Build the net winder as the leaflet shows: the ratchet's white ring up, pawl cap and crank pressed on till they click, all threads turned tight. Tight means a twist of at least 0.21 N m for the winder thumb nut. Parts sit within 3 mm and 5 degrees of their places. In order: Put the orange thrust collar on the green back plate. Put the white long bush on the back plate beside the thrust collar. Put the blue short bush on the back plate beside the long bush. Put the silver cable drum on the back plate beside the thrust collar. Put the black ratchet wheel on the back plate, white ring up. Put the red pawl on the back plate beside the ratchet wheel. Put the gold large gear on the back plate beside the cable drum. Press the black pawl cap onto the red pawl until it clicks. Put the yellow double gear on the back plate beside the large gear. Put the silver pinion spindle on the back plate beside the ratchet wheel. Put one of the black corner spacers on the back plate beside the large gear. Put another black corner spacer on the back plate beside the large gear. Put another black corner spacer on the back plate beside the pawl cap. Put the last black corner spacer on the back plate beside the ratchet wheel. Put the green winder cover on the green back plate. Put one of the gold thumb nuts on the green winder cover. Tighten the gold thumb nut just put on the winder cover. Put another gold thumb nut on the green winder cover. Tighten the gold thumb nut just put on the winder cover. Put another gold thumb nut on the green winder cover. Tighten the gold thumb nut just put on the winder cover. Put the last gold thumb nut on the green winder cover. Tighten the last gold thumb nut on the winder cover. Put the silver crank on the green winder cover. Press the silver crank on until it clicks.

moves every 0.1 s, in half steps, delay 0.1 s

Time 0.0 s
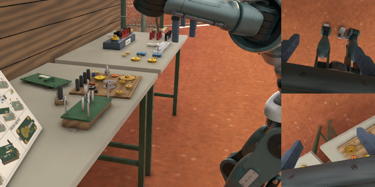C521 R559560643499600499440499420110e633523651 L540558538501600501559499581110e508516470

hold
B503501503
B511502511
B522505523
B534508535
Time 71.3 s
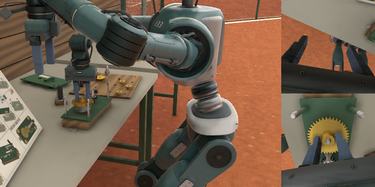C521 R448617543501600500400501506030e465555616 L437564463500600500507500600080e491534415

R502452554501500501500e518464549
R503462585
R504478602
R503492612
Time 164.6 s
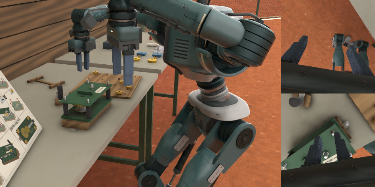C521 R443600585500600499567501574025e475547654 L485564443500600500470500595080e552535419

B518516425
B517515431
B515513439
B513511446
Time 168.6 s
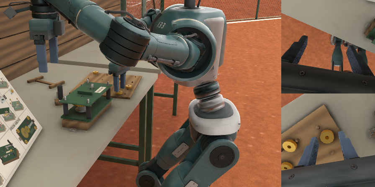C521 R479631608500600500451500413041e519558669 L439564465500600500507500600080e492535418

hold
R499510504501504501500
R498518509501506501500
R499522507e499502499
R500522503500502500500e494500497
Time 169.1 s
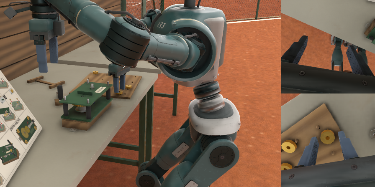C521 R479633609500600500450500414041e519559669 L439564465500600500507500600080e492535418

R500516500
hold
hold
R500498500500500500477
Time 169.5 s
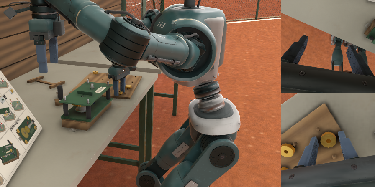C521 R479636609500600500449500414041e519559669 L439564465500600500507500600080e492535418

hold
hold
hold
hold
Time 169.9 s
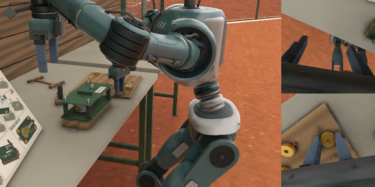C521 R479636609500600500449500414028e519559669 L439564465500600500507500600080e492535418

hold
R500482500
R500462500500498500500
R500440497500486500500
R498424496500472500500
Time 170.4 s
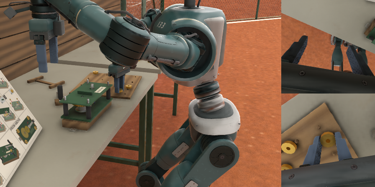C521 R479632609500600500449500414028e520558670 L439564465500600500507500600080e492535418

R497414492500464500500
R495410485501462499500
R493412475501460499500
R490418464499460499500e458464480
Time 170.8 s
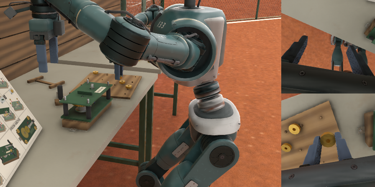C521 R478614607499600500471500404028e520553670 L439564465500600500507500600080e492535418

R484430447499462499500
R480446433500462500500
R478468420500462500500
R477486413500460500500
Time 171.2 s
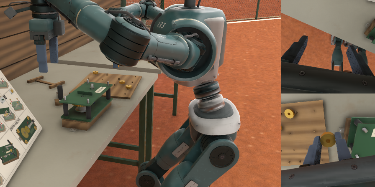C521 R475599597500600500499500400028e508546665 L439564465500600500507500600080e492535418

R475496412500462500500
R475500409499462499500e419486428
R475500409499460499500e426486424
R477500410499462501500e435492421
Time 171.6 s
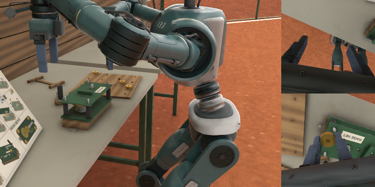C521 R470597578500600500528500404028e489542651 L439564465500600500507500600080e492535418

R475500409499462501500e440496417
R474500410500462500500e447498416
R475500409500460500500e453502413
R477500410499462501500e461502415
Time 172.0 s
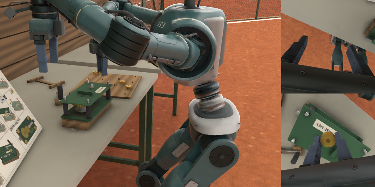C521 R464597559501600500554500416028e475541633 L439564465500600500507500600080e492535418

R475500412499462501500e468502416
R475502412500462500500e474502413
R477506413500462500500
R478510423499466501500
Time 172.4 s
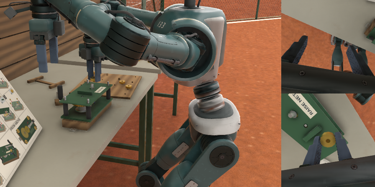C521 R459598540500600501576500435028e468542614 L439564465500600500507500600080e492535418

R485516445497474500500
R492518468499484499500
R495512487500492500500
hold
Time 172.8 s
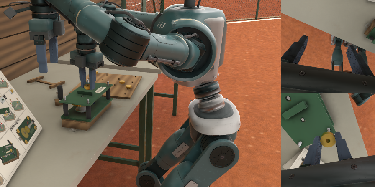C521 R455601528501600500587499451028e465544602 L439564465500600500507500600080e492535418

R500500500
hold
R500502500
R501512501
R501524501
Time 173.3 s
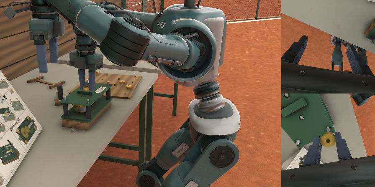C521 R455601527500600500588500452028e465545602 L439564465500600500507500600080e492535418

R501530501
R501530501
R500524500
R500516500
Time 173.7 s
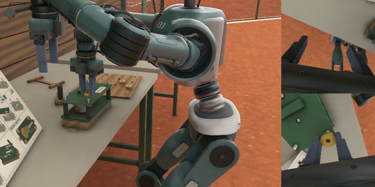C521 R456607527500600500588500452028e465547602 L439564465500600500507500600080e492535418

R500512500
R500510500
R500506500
hold
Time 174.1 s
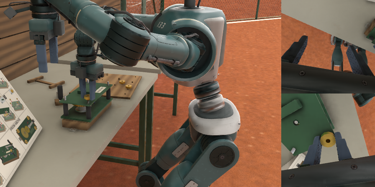C521 R455610527500600500588500452028e464549602 L439564465500600500507500600080e492535418

hold
R500506500
R500512500
R500512500
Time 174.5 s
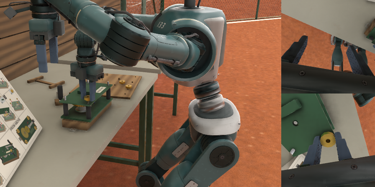C521 R455611527500600500588500452028e464550602 L439564465500600500507500600080e492535418

R500510500500508500500
R501506499500548500500
R501506499500590500500
R501506499499612501500
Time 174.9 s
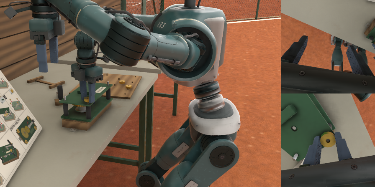C521 R455612527500600500574500433028e464550602 L439564465500600500507500600080e492535418

R501506499499618501500
R501506499500618500500e500494497
R501506499500618500500
R501506499500622500500
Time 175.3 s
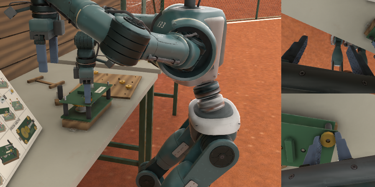C521 R455612527500600500499500400028e464549602 L439564465500600500507500600080e492535418

R501506499500620500500
R501506499500620500500
R501506499500620500500
R501506499501620501500e501488496
